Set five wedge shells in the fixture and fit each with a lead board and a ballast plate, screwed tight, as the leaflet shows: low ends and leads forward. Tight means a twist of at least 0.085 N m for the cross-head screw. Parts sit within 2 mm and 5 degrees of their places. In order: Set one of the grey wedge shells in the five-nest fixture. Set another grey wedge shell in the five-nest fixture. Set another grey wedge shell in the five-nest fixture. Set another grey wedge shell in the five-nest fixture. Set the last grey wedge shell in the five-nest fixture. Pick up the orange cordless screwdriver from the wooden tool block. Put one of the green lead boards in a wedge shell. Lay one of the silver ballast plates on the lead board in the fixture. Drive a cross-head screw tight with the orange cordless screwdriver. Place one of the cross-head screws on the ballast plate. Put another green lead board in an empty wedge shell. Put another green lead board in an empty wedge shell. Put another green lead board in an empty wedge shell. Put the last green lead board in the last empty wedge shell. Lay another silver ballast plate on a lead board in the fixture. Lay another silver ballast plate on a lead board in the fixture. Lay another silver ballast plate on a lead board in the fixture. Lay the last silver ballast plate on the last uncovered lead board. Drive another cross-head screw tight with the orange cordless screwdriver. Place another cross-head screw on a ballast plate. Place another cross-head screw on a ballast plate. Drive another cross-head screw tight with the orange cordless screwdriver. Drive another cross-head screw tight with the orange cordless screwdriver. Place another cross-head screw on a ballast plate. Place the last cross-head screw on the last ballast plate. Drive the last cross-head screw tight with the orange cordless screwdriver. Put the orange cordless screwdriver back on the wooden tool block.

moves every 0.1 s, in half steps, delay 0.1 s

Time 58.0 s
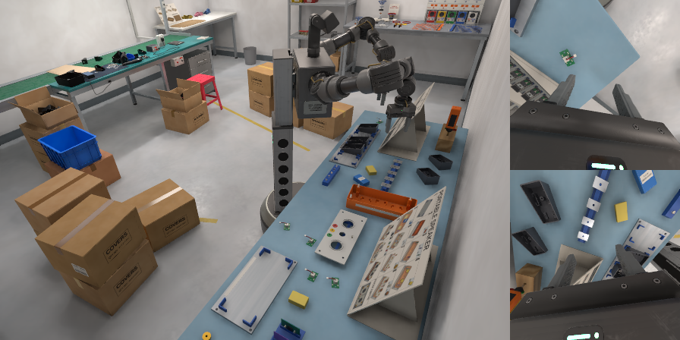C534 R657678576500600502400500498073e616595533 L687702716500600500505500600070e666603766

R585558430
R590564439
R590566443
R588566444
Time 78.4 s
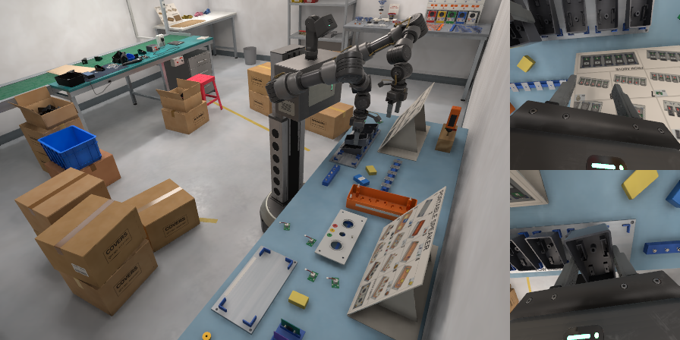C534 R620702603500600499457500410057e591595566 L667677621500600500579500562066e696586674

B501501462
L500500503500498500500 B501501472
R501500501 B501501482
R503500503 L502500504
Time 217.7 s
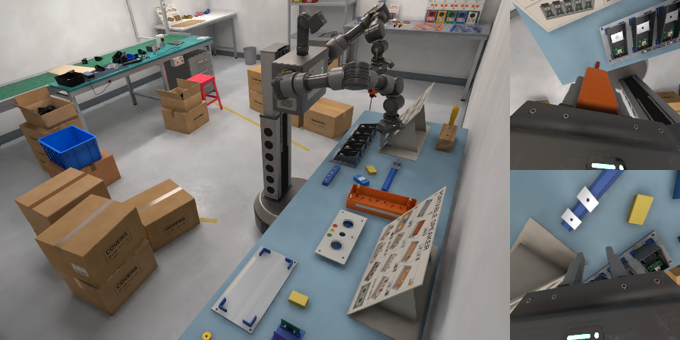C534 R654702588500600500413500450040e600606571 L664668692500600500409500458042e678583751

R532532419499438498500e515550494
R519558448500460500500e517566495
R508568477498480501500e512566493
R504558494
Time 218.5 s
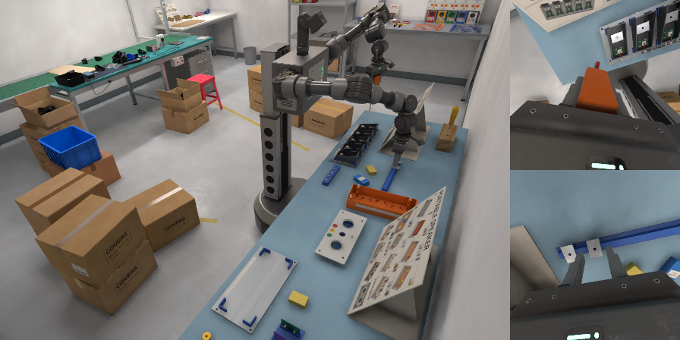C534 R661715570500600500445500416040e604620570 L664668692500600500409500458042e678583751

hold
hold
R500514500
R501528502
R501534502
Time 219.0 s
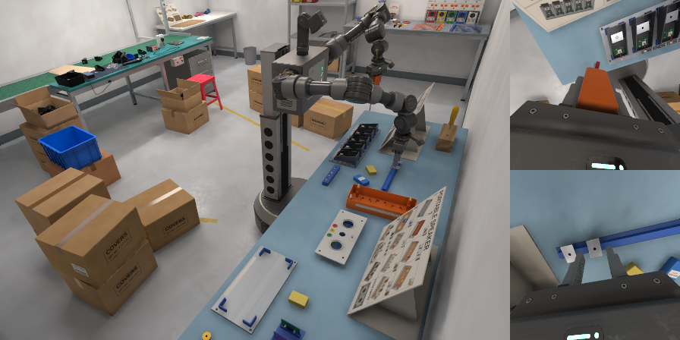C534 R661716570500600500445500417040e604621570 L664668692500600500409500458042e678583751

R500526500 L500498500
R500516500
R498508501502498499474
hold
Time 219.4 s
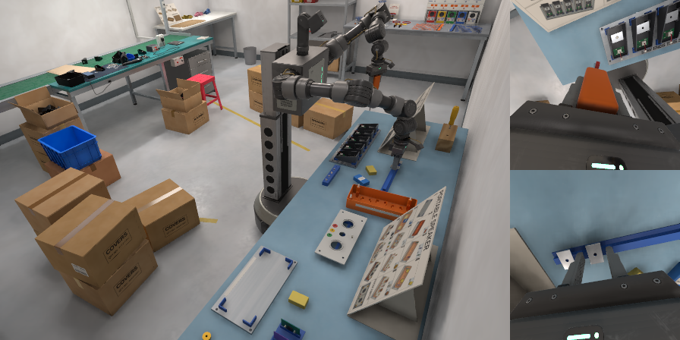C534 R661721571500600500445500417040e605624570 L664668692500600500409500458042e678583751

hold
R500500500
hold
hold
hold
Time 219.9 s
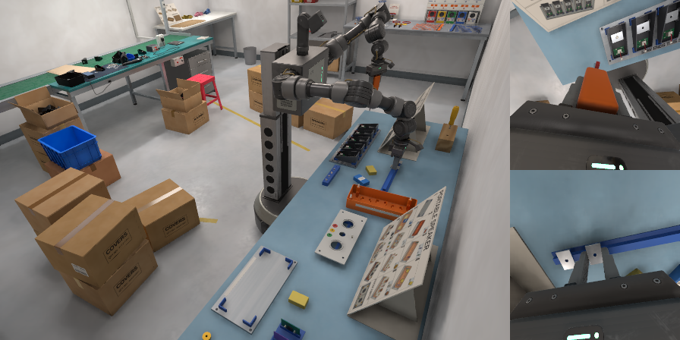C534 R661721571500600500446500416025e605625570 L664668692500600500409500458042e678583751

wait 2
R500482500
R498458501
R498426501499500498500
R492410508499492498500
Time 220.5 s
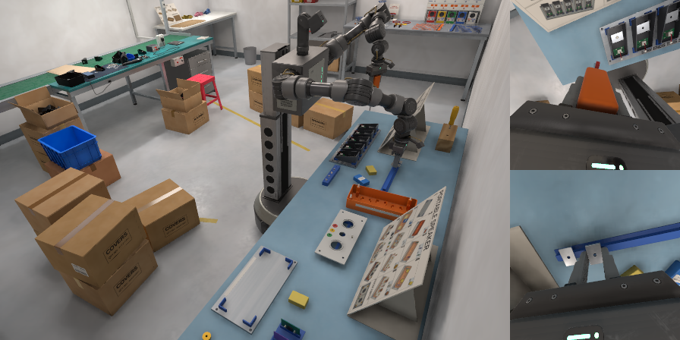C534 R661717571500600500446500416025e604623570 L664668692500600500409500458042e678583751

R472418532500466500500
R447440560501436502500
R426470582499414503500
R420486591500402500500e470448491
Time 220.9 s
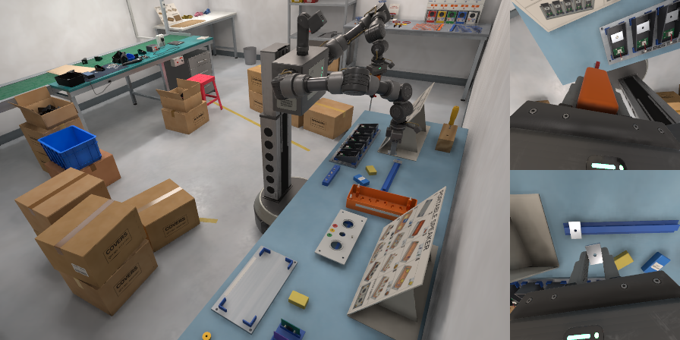C534 R655703578501600500470500405025e599610567 L664668692500600500409500458042e678583751

R415498596500396500500
R415500596501396502500
R417502595501398502500
R420504593501400502500
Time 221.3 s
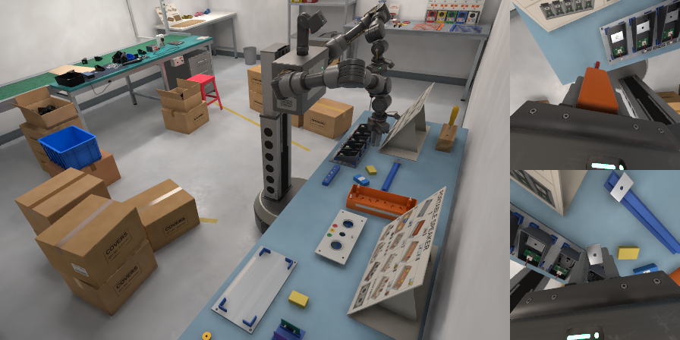C534 R639702596501600499537499407025e594602566 L664668692500600500409500458042e678583751

R425518584501410502500
R439534570501426502500e526508524
R463548544501452502500e528522519
R483550521
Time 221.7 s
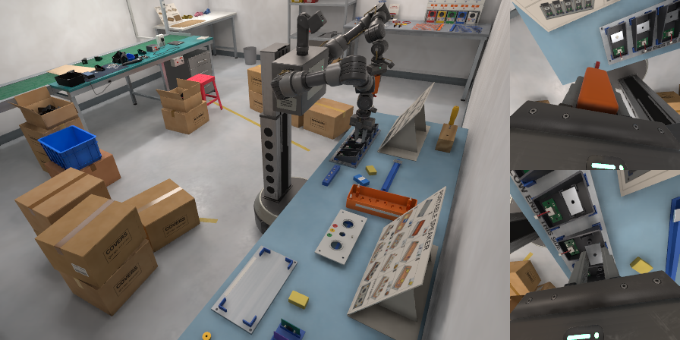C534 R626706611500600499581499441025e596600570 L664668692500600500409500458042e678583751

R495534504
hold
hold
hold
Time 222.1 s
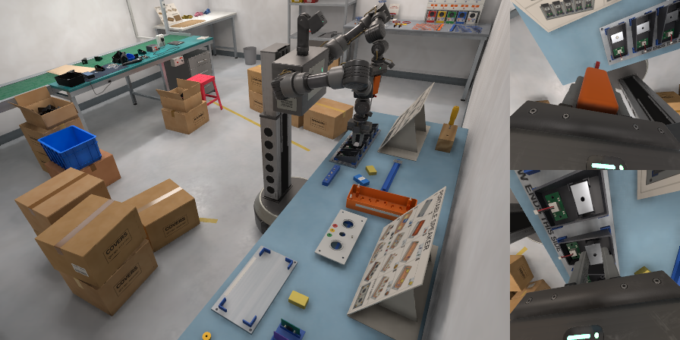C534 R625712612500600500584500445025e600604571 L664668692500600500409500458042e677583751

hold
R502512499500498500500
R502524499
R499528498500498500500
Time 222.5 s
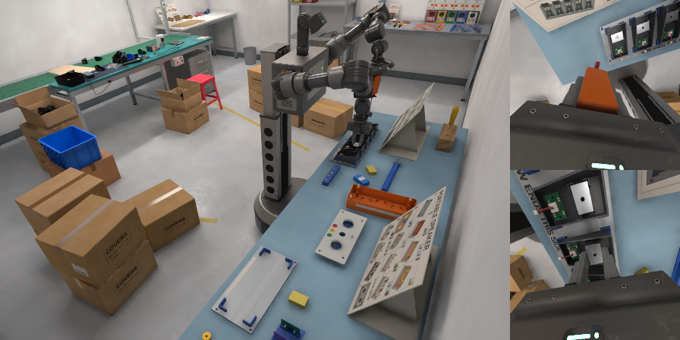C534 R625713612500600500584500446025e600605571 L664668692500600500409500458042e677583751

R500524500
R500520500
R498516501
R500510500
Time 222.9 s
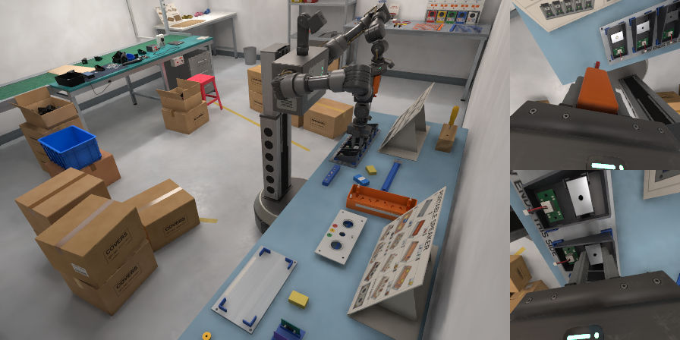C534 R625718612500600500584500446025e601609571 L664668692500600500409500458042e677583751

hold
R500502500
hold
hold
R498500501500500500514
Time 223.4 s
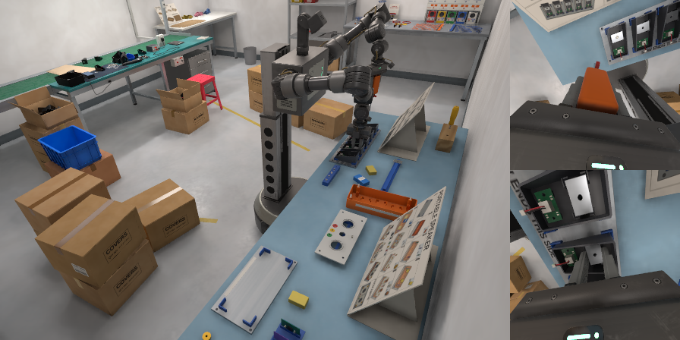C534 R625719612500600500584500446025e602610571 L664668692500600500409500458042e677583751

R500500500500500500507
hold
hold
R498488501
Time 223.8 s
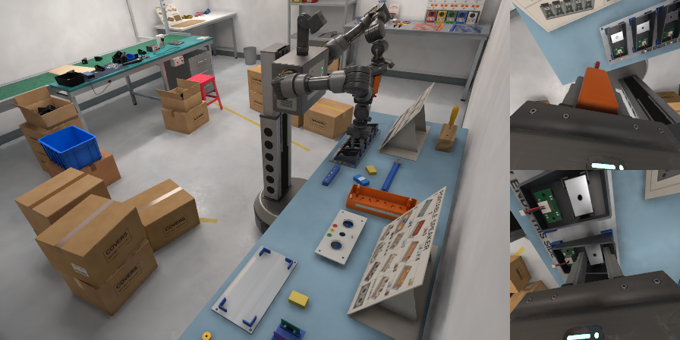C534 R625719612500600500584500446032e602610571 L664668692500600500409500458042e677583751

R498470501
R499444498
R503418497500504500500
R515418480500524500508
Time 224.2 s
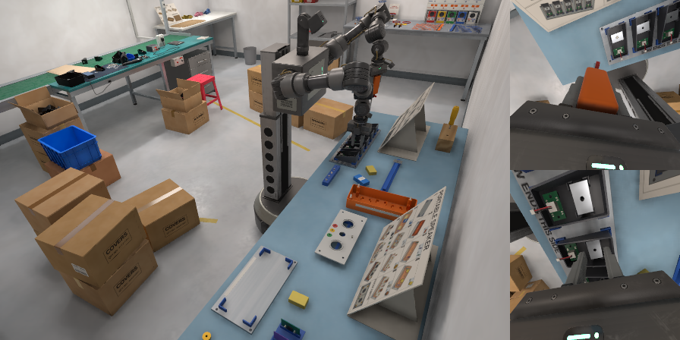C534 R625712612500600500584500446032e600606571 L664668692500600500409500458042e677583751

R540442457500558500500e471462489
R559474435502586499500e479492483
R567492423502600499500
R571500422500600500500
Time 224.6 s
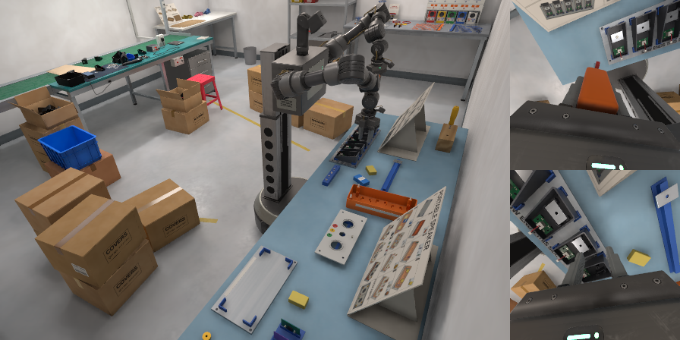C534 R633702603501600500556500417040e595598569 L664668692500600500409500458042e677583751

R579500425500600500500
R588498436500594500500
R594498446500588500500
R599502453498582501500
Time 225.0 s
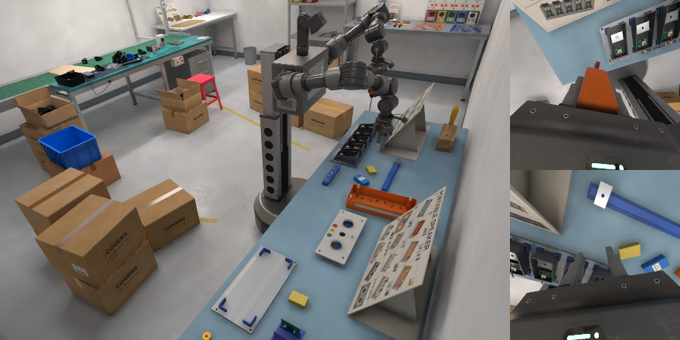C534 R648702590500600501494501400040e596604567 L664668692500600500409500458042e677583751

R604508459498578501500
R587526474497560499500
R556550484499538498500
R525564493499518498500
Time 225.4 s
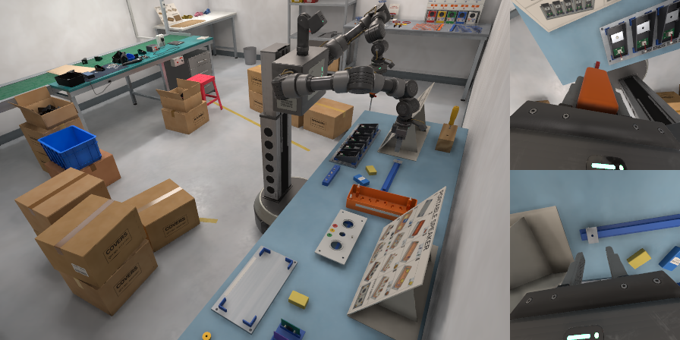C534 R666705582499600501449500414040e607613576 L664668692500600500409500458042e677583751

R507560497
R503542501
hold
hold
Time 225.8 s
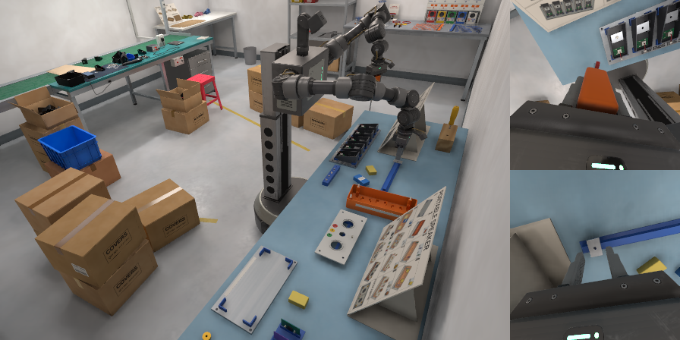C534 R668715582500600501445501417040e610622579 L664668692500600500409500458042e677583751

hold
hold
R499516498
R499530498
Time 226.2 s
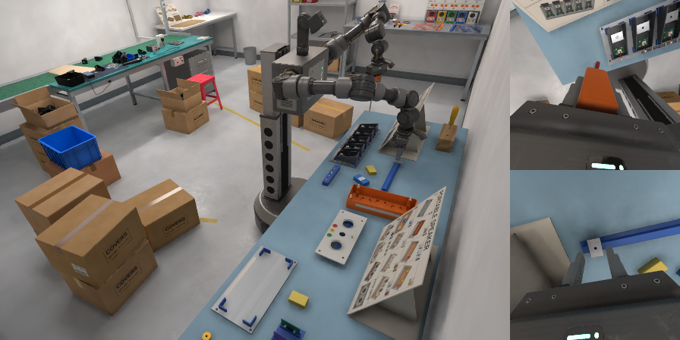C534 R668715582500600501445501416040e610622578 L664668692500600500409500458042e677583751

R497534499
R499524498
R498516501
R498508501497500499474
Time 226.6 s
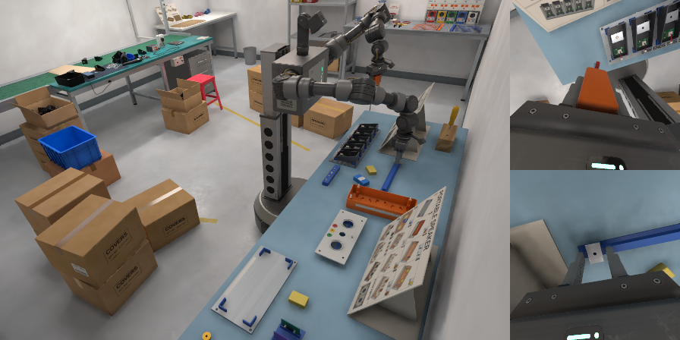C534 R668721582500600500445500416040e611626578 L664668692500600500409500458042e677583751

R498504501
hold
hold
hold
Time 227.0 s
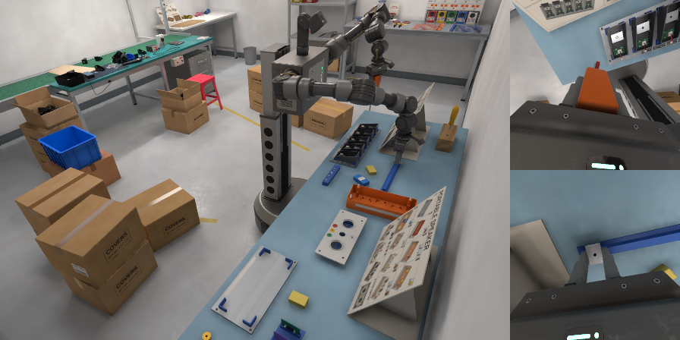C534 R668722582500600499445500416025e611626579 L664668692500600500409500458042e677583751

hold
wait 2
R500484500
R500464500
R500436500e494450502
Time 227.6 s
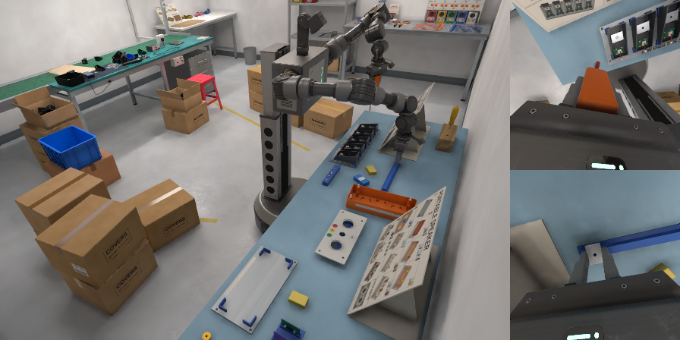C534 R668720582501600499445500416025e611626578 L664668692500600500409500458042e677583751

R494420501501504502500
R473416507501522502500
R446428512503544501500
R418456518500566500500
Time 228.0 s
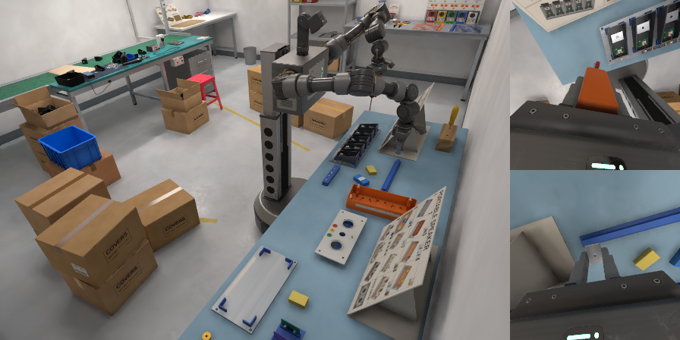C534 R665706583500600499438500421025e608616577 L664668692500600500409500458042e677583751

R398480520500580500500
R390496523500588500500e434488433
R389500526503590501500e435486441
R389500526503590501500e440482452
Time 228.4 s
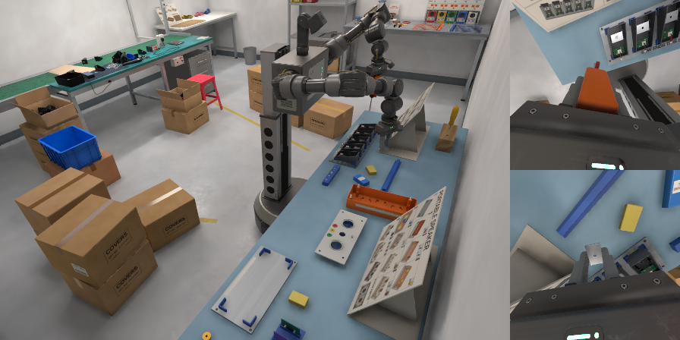C534 R647702586501600499407501463025e596612564 L664668692500600500409500458042e677583751

R387500527503592501500e443482459
R387500527501592502500e447486464
R389504526502590504500e453498466
R407522523501574502500e468516472
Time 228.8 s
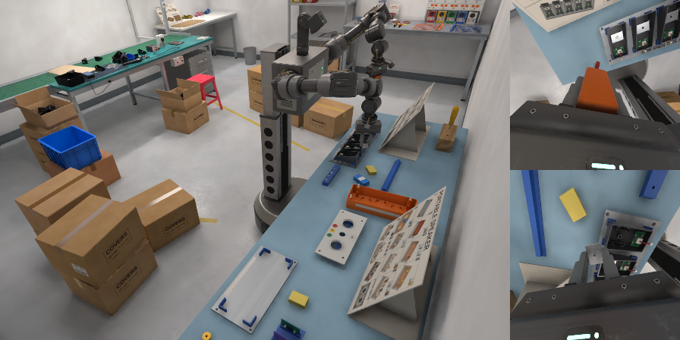C534 R626702592501600499403501523025e585608555 L664668692500600500409500458042e678583751

R427542516501560502500
R455552511501536502500
R480544504
R496528502
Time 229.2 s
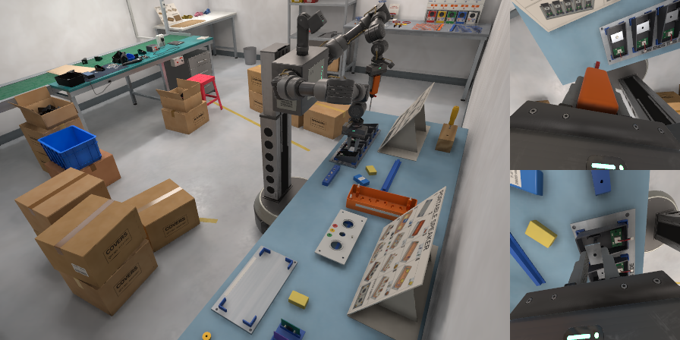C534 R613709594500600500416500555025e580613551 L664668692500600500409500458042e678583751

hold
hold
R498498501
hold
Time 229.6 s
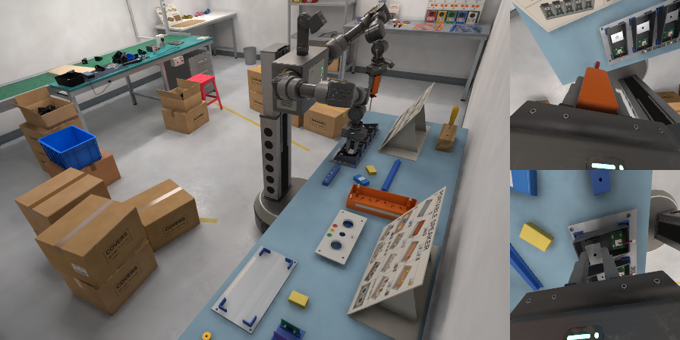C534 R613711594499600500416500555025e581616550 L664668692500600500409500458042e678583751

R499506498
R499518498
R497528499
R498530501
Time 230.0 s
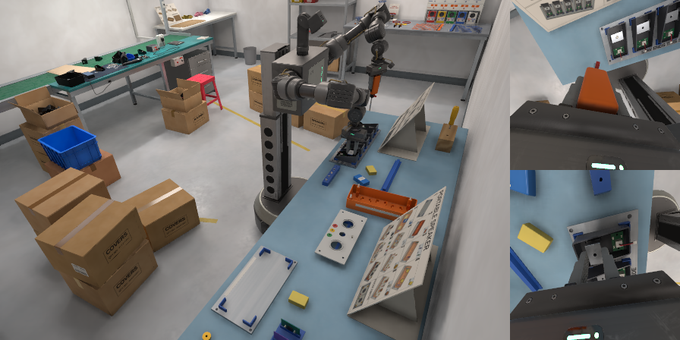C534 R613713594499600500416499555025e581617550 L664668692500600500409500458042e678583751

R498526501
R498520501
R500514500501500497500
R500508500
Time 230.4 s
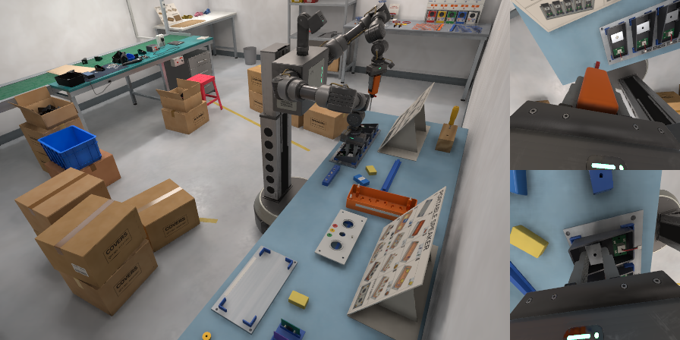C534 R613718594500600500416500555025e582621550 L664668692500600500409500458042e678583751

hold
hold
hold
R500500500500500500514
R500500500498500501507
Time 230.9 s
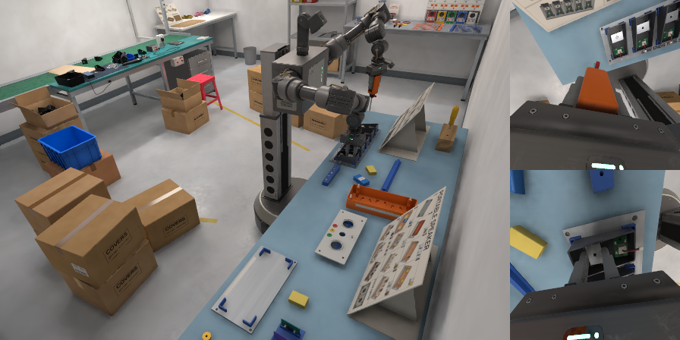C534 R613719594501600501416500555025e582622550 L664668692500600500409500458042e678583751

hold
hold
R500496500
R498480501
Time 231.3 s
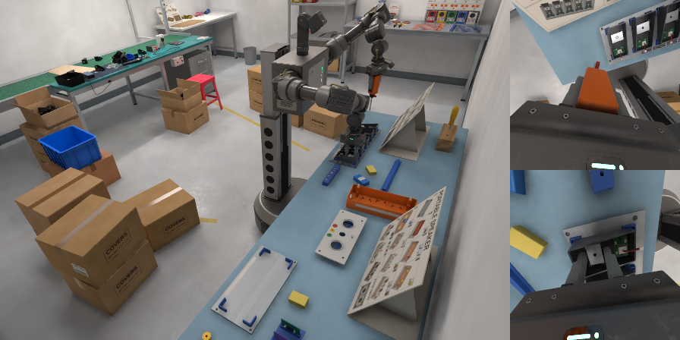C534 R613719594500600500416500555032e582622550 L664668692500600500409500458042e678583751

R497460499
R497432497e480442498
R491416489500500500492e465428495
R470428465
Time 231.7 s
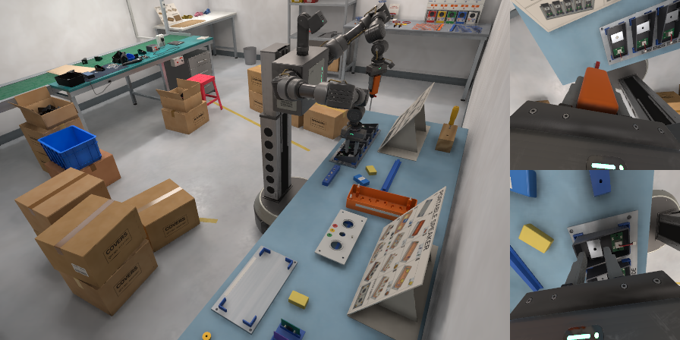C534 R613710594500600500416500555032e581617550 L664668692500600500409500458042e678583751

R446454441
R429480422
R427494416
R426500414
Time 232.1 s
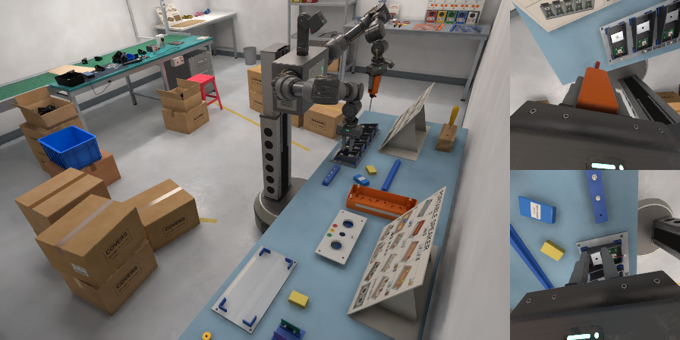C534 R602702582500600500416500555024e565610544 L664668692500600500409500458042e677583751

R425500417e382514468
R425500417e380514475
R425500417e384516485
R426502414
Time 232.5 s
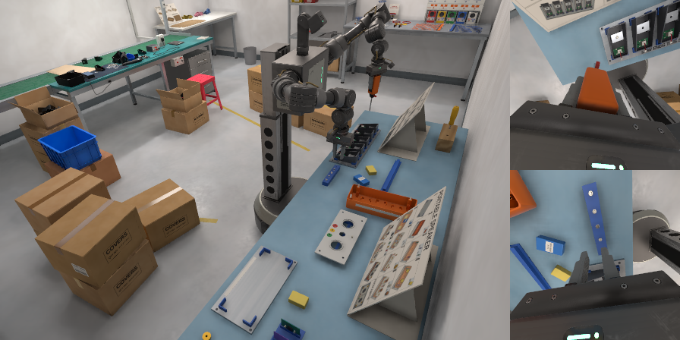C534 R588702566500600500416500554024e542612537 L664668692500600500409500458042e677583751

R428508420
R444528435
R459548457
R480556478
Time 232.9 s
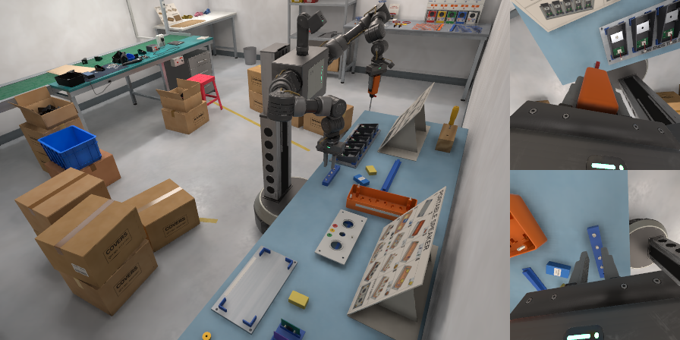C534 R576705552500600500416500554024e521618536 L664668692500600500409500458042e678583751

R494548492
R499528498
hold
hold
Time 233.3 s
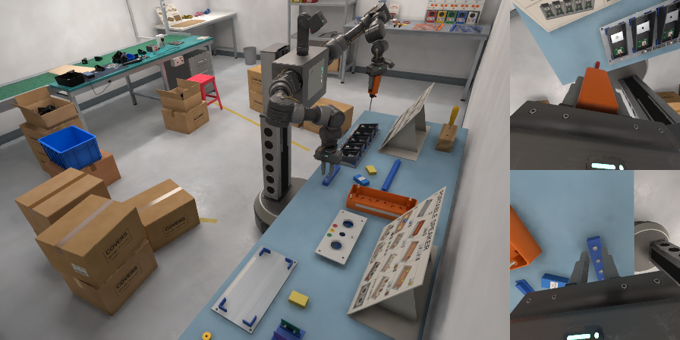C534 R574713550500600500416500554024e520623535 L664668692500600500409500458042e678583751

hold
hold
R502516499
R502532499
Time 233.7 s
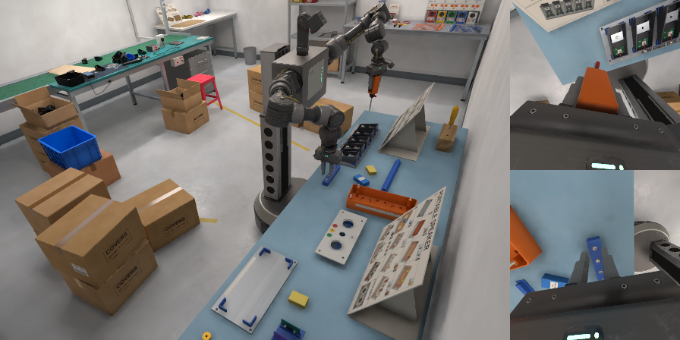C534 R574713550500600500416500555024e520624535 L664668692500600500409500458042e678583751

R500536500
R500528500
R500516500
R498510501
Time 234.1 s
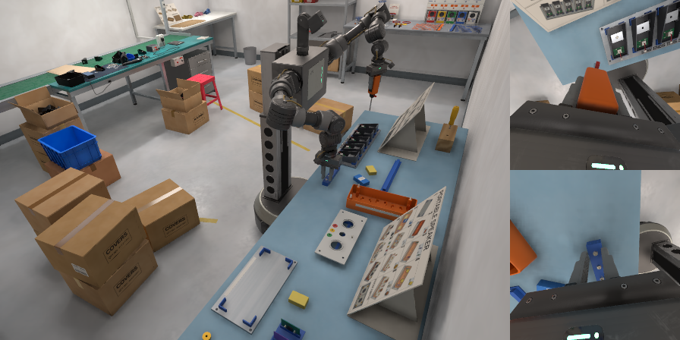C534 R574719550500600500416500554024e521626535 L664668692500600500409500458042e678583751

hold
hold
R500500500
R500500500500500500476
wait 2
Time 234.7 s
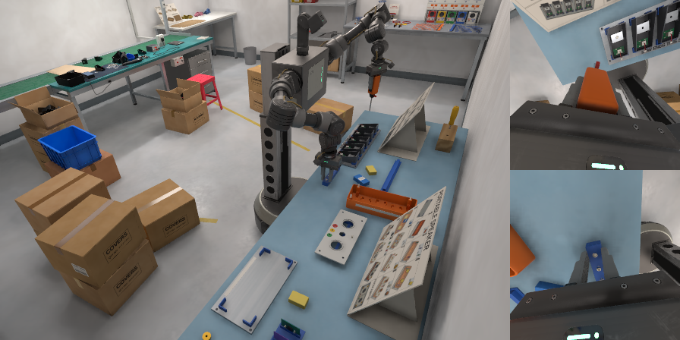C534 R574720550500600500416500555024e521627535 L664668692500600500409500458042e678583751

hold
hold
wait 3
R500482500
R500460500e495476504
